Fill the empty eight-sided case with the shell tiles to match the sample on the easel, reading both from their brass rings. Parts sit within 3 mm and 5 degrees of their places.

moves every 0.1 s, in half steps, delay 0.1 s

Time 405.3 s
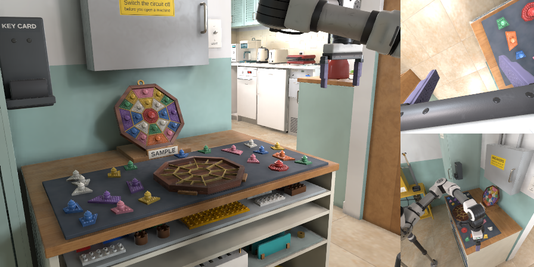C514 R610532520500600500404500471110e545477457

hold
B501502500
B503508500
B506516500
B509524500
B511531500
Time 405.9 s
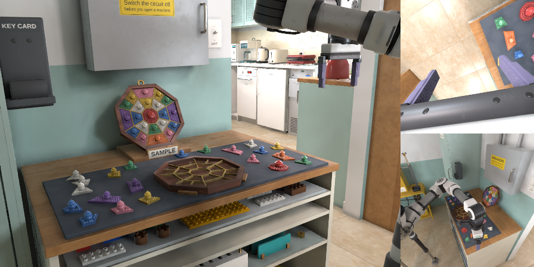C514 R606532521499600500404499471110e540477458

B513536500
B514540500
B515541500
B515540500
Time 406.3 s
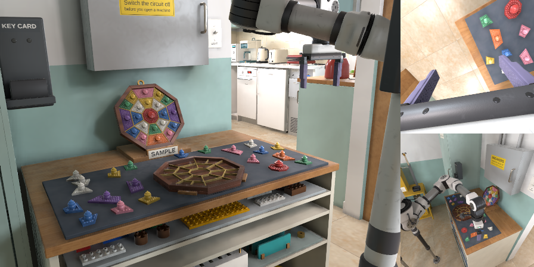C514 R590532521499600500404499470110e523477458

B514538500
B512534501
B510528501
B508521500
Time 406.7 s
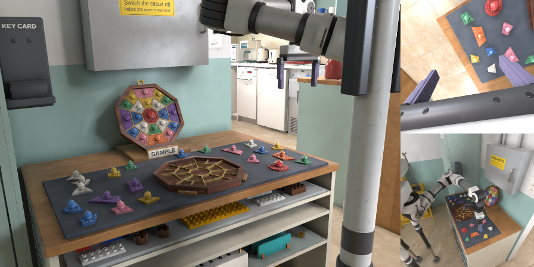C514 R572532522500600500405500470110e508477459

B505513500
B502506500
hold
hold
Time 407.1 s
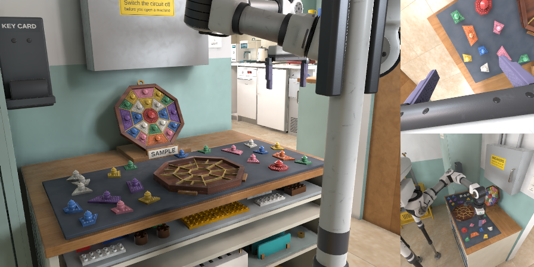C514 R568532522500600500405500470110e504477459

hold
hold
hold
hold
R499506494500496500460
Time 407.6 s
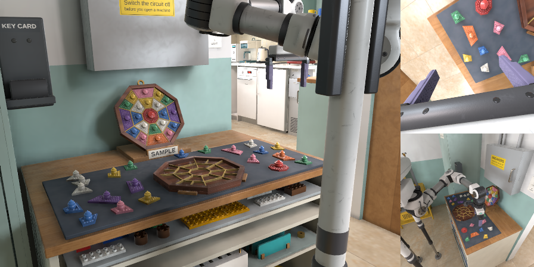C514 R569532522500600500404500470110e504477459

R495514485500490500460
R491532465500480500460
R485548447500470500500
R480566428500458500460
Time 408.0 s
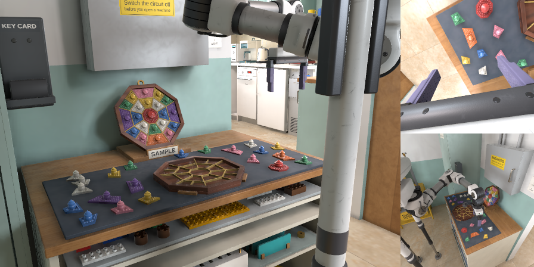C514 R567538516499600500409499458083e501478454

R478576418500450500460
R479572420499452498466
R483560433499462498500
R488540455499474498500
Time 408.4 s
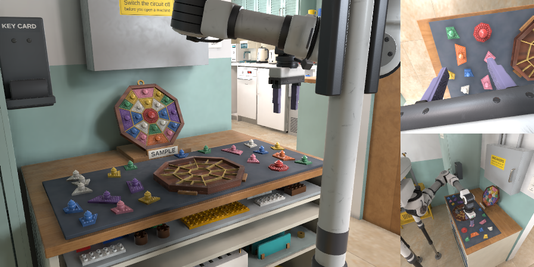C514 R563551502500600500425500434066e495482441

R493522475498486501500
R498508490498494501500
R499502498
hold
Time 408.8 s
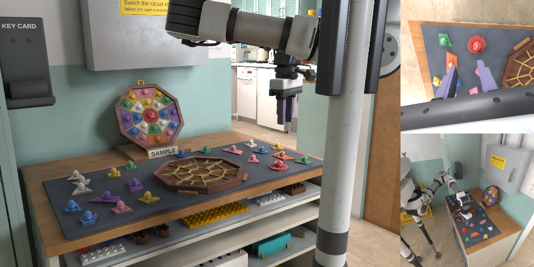C514 R562555497500600500432500427036e495483438

hold
R497514497500496500500
R491534491500492500500
R480574480501480502500
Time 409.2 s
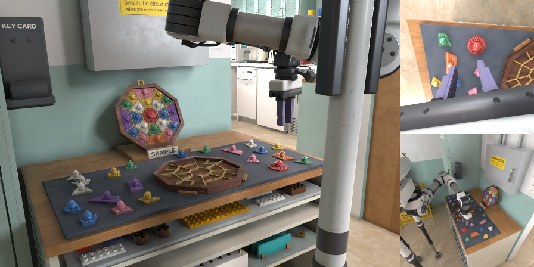C514 R561559496500600500435500424036e494484437

R471602474501472502500
R476590476503476501500
R485556487502486499500
R495534494
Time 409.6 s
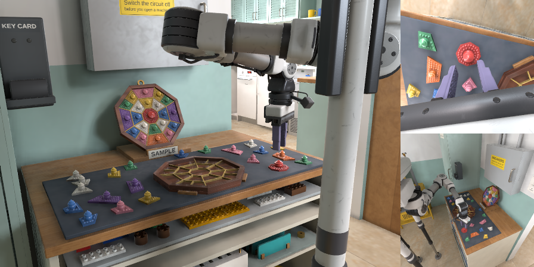C514 R557575492500600501446500416036e492492433

R497530499
R500520500
hold
hold
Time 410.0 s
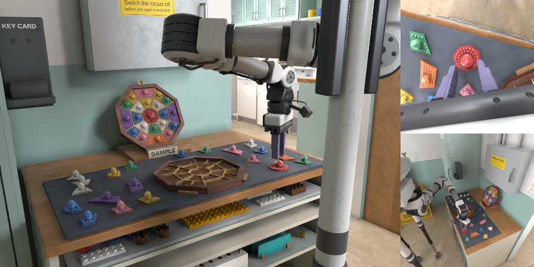C514 R557579492500600500446500416036e492494433

hold
R502514499
R504528498499498503500
R504534498
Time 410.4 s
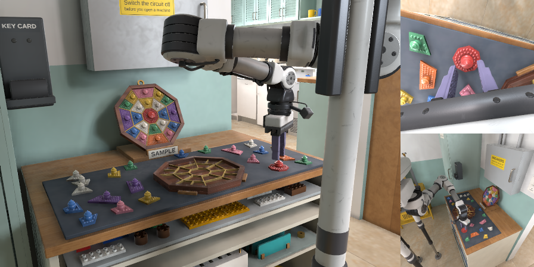C514 R557581492499600500447500415036e492496435

R502530499500500500500
R499518498
hold
R500500500
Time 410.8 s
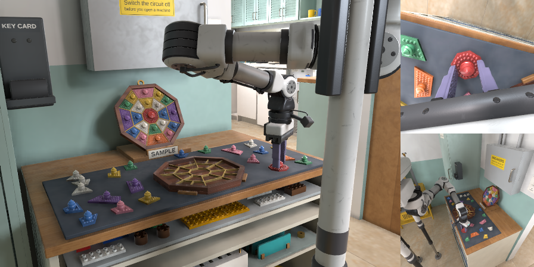C514 R557585491499600500447500415036e492498435

R500500500500500500464
hold
hold
hold
hold
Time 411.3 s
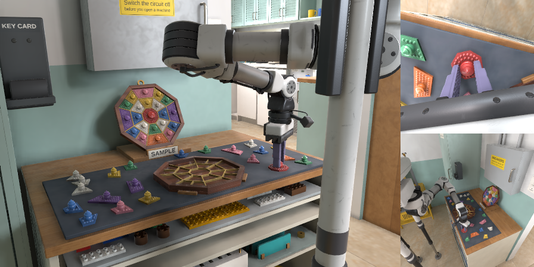C514 R557586491499600500447500415025e492498435

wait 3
R501482502e501498497
R498464501
R492454497
R480452496500498500500
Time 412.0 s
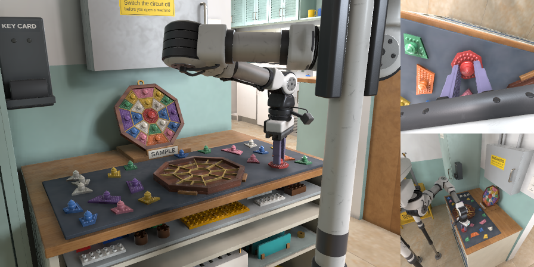C514 R557581491499600500447500415025e492495433

R455454492500492500500
R428458486500488500500
R401470481500484500500
R385484478500484500500
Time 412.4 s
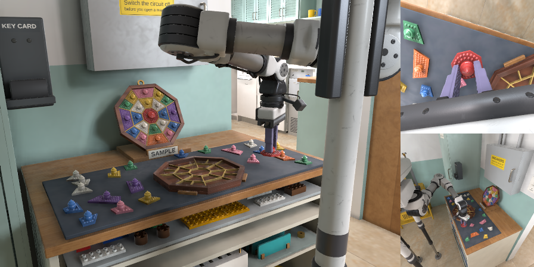C514 R546572489499600500452500412025e492488418

R377494476500482500500
R377498476500482500500
R377504476500482500500
R379508476500482500500
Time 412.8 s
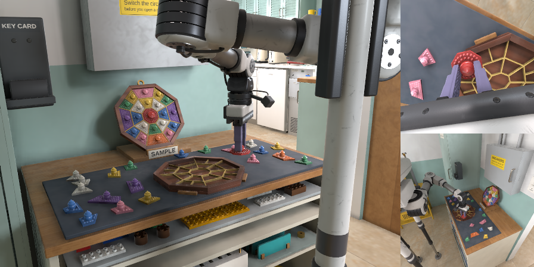C514 R518571484500600500464500407025e494487400

R392510479501482502500
R409510482501486502500
R440518488501490502500
R466526493
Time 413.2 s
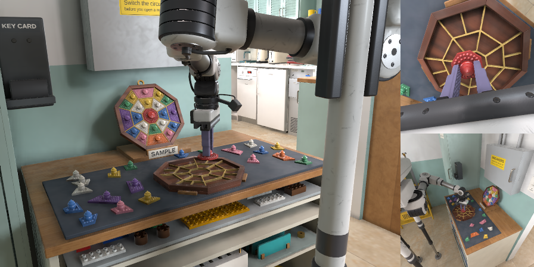C514 R500573480500600501474501403025e496489393

R486532498
R496530500
R500520500
R501508502
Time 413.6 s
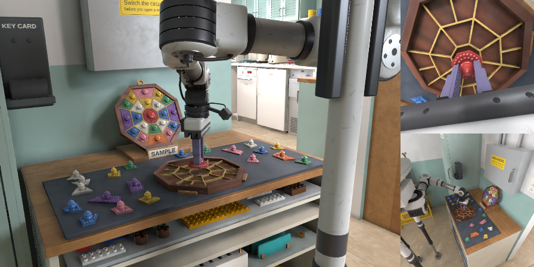C514 R498579480499600501475500403025e495492393

hold
hold
R502504499498500501500
R504508500
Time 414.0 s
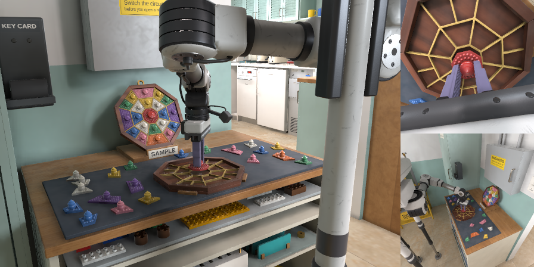C514 R498579480499600501475500403025e495492394

R504512500497500499500
R503514501
R500514500
R500514500
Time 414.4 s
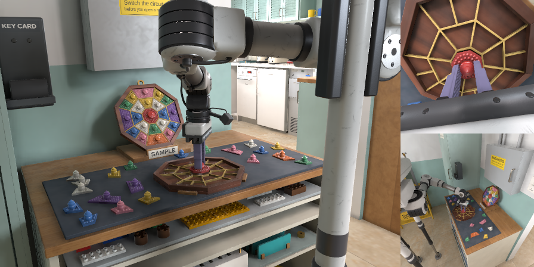C514 R498582480500600499475499403025e494493395

hold
R500504500
hold
hold
hold
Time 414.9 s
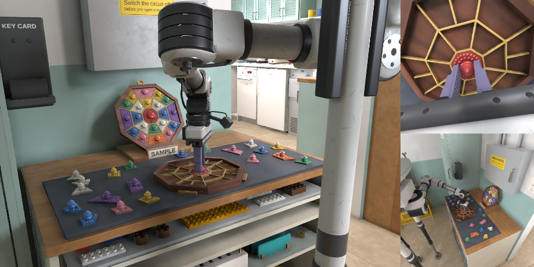C514 R498583480499600499475499403025e494494395

R500502500500500500510
hold
hold
hold
hold
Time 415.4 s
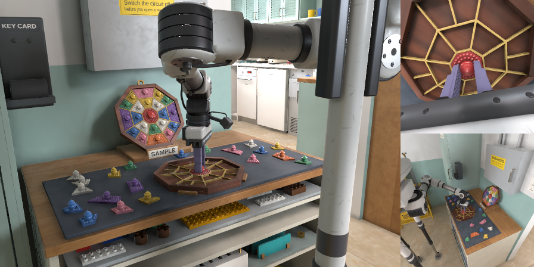C514 R498584480499600499475499403035e494494395

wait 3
R500484500
R498466501e502490490
R491454500e504482489
R478456501500498500492
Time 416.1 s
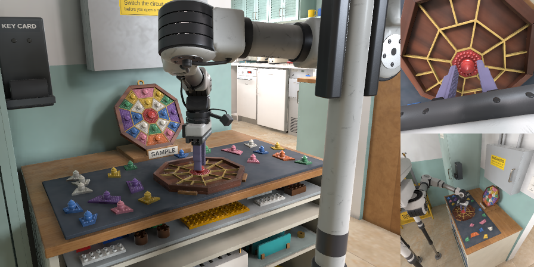C514 R498579480499600499475499403035e495492394

R451468504500494500500
R425480508500490500500
R397488509500488500500
R380490512501486502500
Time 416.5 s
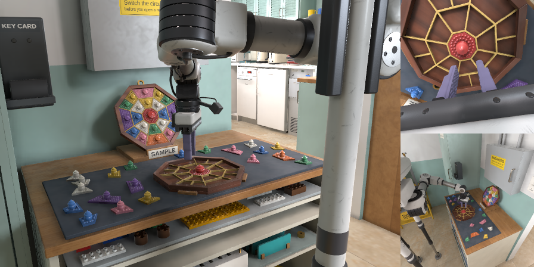C514 R487573481500600499480499402027e495490395

R372494512501486502500
R371498510503486501500
R369504511503486501500
R372508512501484502500
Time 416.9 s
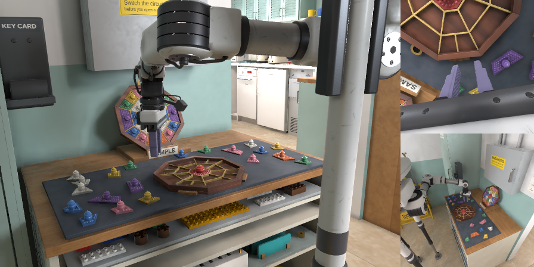C514 R457573484500600500491500400027e493494402

R386510510500486500500
R405512508501490502500
R436512505501494502500
R464514503499496503500
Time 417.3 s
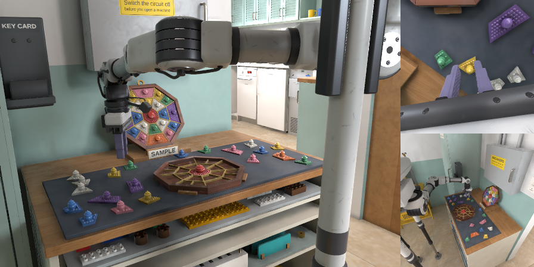C514 R439574485500600500498500400027e491499414

R484522503
R495526502
R498520501
R500508500
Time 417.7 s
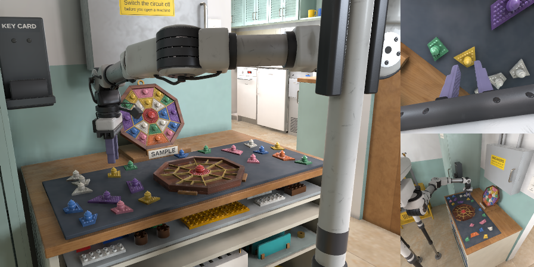C514 R436579486499600500499500400027e491501416

hold
hold
R499514498
R499528498500498500500
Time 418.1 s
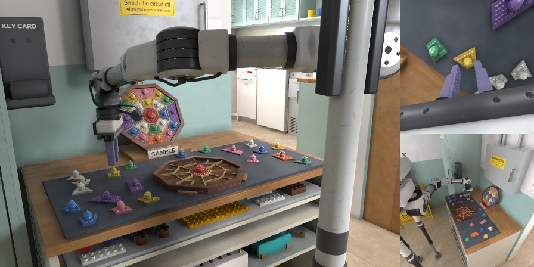C514 R436581485499600500499500400027e491502416

R499536498
R500530500
R500520500
hold
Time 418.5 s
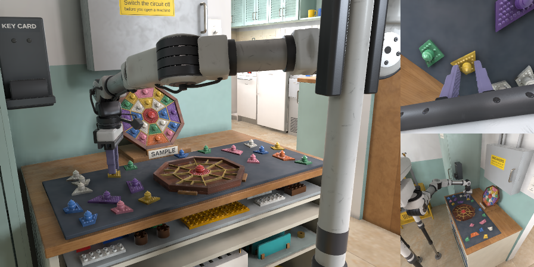C514 R436586485499600500500500400027e491505417

hold
R500498500500500500473
hold
hold
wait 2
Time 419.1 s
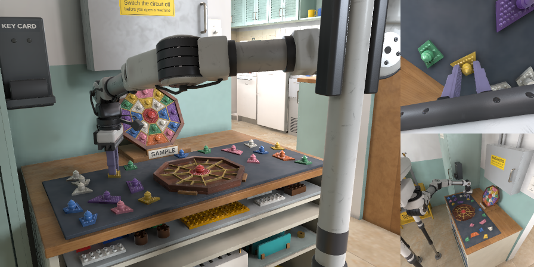C514 R436586485499600500500500400016e491505417

hold
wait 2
R500484500
R502466499
R507452501500494500500
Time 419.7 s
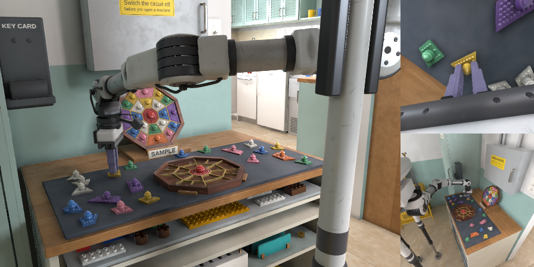C514 R436583485499600500500500400016e491503416

R516452502500486500500
R535454504500466500500
R555460506502448499500
R577472509502428499500
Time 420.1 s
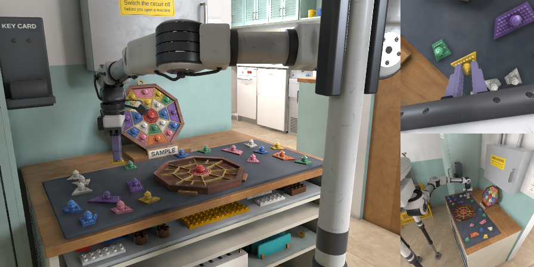C514 R444573486498600500528501404016e491496411

R589484508501416497500
R596494509501408497500
R596496509501408497500
R598500508499408498500
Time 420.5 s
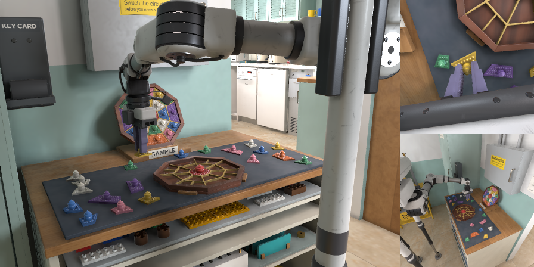C514 R464571488499600500579501439016e493490405

R597502511499408498500e504484489
R596506509501406497500e503486497
R594508508501408497500e503486497
R585510508501418497500
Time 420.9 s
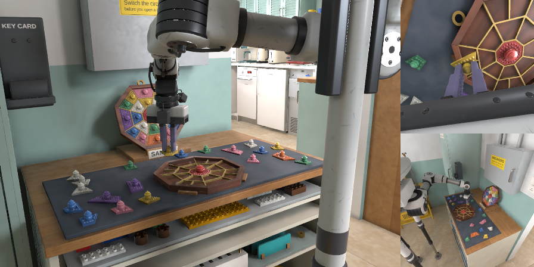C514 R483572490499600500600501499016e493486404

R569510508499432498500
R546516505500454500500
R526524504500474500500
R512532501
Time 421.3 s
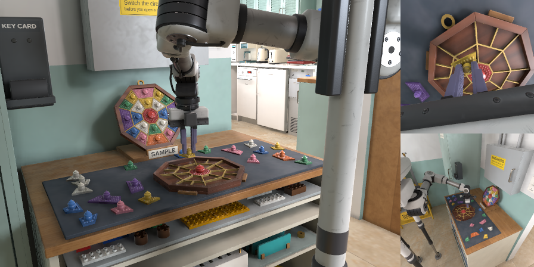C514 R492576491499600500596501527016e493485406

R503532501500496500500
R500520500
hold
hold
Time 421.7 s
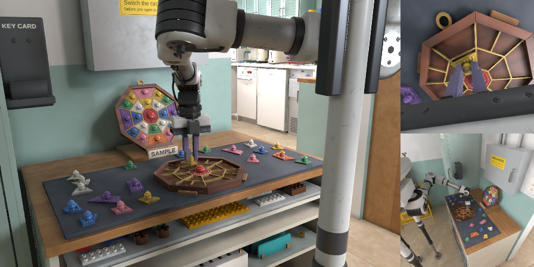C514 R492580491499600500596501528016e493487407

R499508498499500498500
R497514499499502498500
R497518499
R500516500
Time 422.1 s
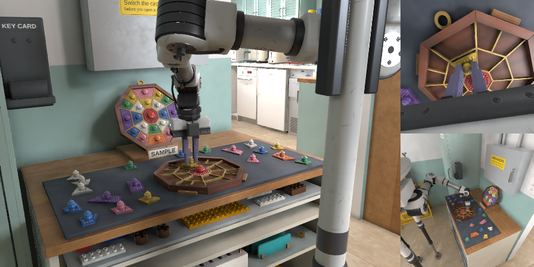C514 R492582491500600500596500527016e492489407

R500512500
hold
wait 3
R500502500500500500510
hold
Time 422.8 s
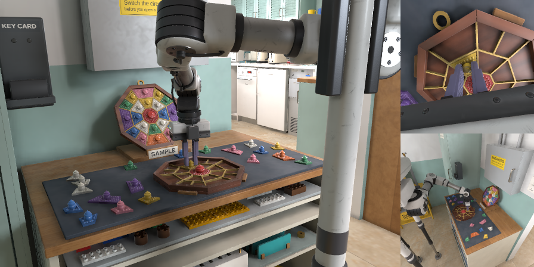C514 R492584491500600500596500527016e492490407

hold
hold
hold
hold
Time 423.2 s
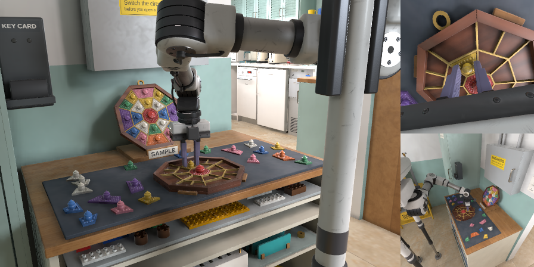C514 R492584491500600500596500527026e492490407

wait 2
R500482500
R503464501
R507452506500498500500
R513454514
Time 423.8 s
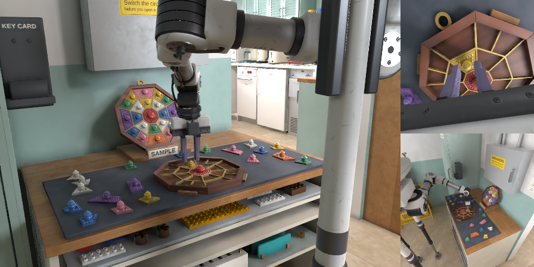C514 R493577491500600500596500528026e493487407

R528468533499496498500
R546482554499492498500
R564490574500488500500
R575490584500488500500
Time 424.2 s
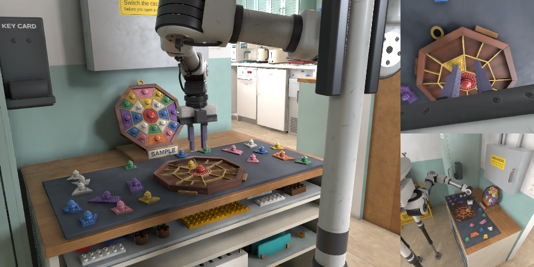C514 R501573501500600500594500533026e492484416

R581492591500488500500
R581494591500486500500
R579496592500486500500
R579498592500486500500
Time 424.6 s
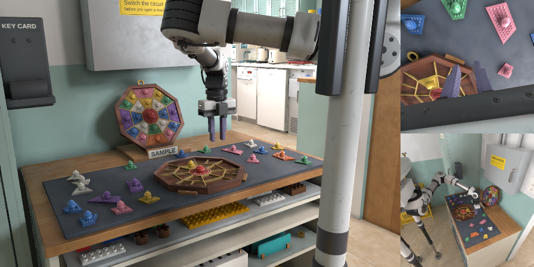C514 R519572522500600499590500543026e494485437

R581502591500488500500
R581504591500488500500
R581508591502486499500
R578510590502486499500e543528595
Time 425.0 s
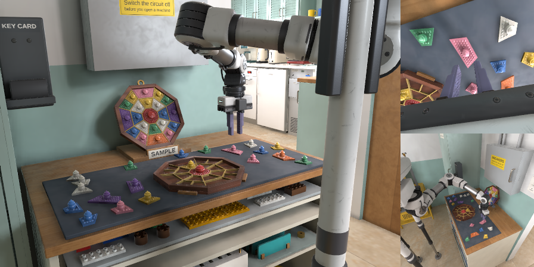C514 R533572538500600499587500550026e501487458

R569510579501488502500
R558508566501492502500
R539510544502494499500
R522512525502496499500
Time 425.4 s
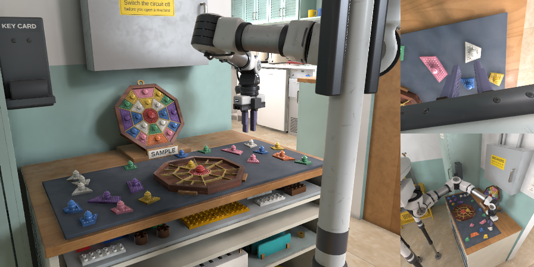C514 R545575552500600499583501556026e509492473

R507520510
R502526504
R500520500
hold
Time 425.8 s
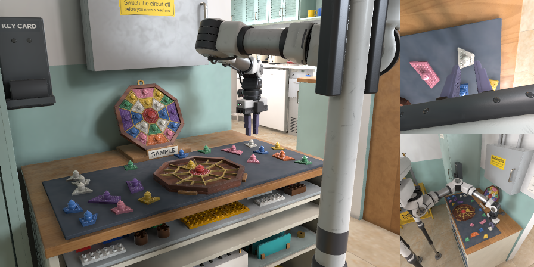C514 R546579553500600499583500556026e510494474

hold
R497516499500498500500
R495532498
R496538500
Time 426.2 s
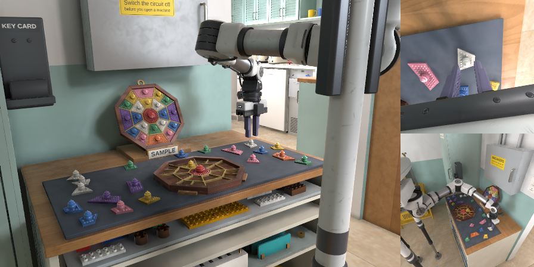C514 R546582553500600499582501557026e510496474

R498530501
R500518500
hold
hold
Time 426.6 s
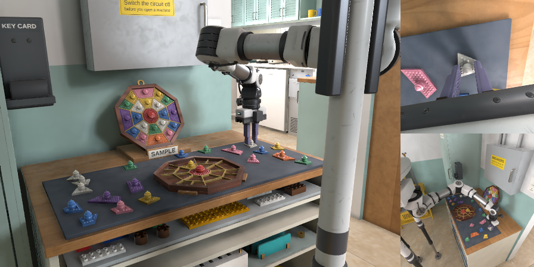C514 R546586553500600499582500557026e510498475

R500500500500500500475
hold
hold
hold
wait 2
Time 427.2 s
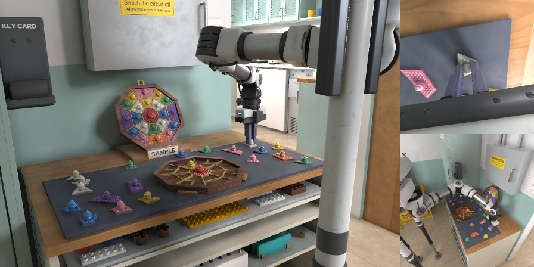C514 R546586553500600499582500557016e510498475

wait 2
R500482500
R499464498
R494452492
R487454482500504500500
